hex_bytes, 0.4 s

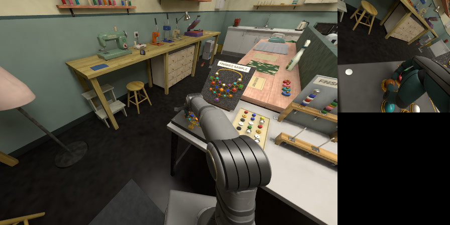R 106 484 505, 0 100 0, 7 0 100, 5, tips 15 27 91, 16 50 92, 6 38 54. Base. Head 8 42. Camera 527, 0 68 74, 100 0 0

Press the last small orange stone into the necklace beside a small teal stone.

7FE7FC8C4800800800FFF8048137F37FF7F47F5800800800800800800800800
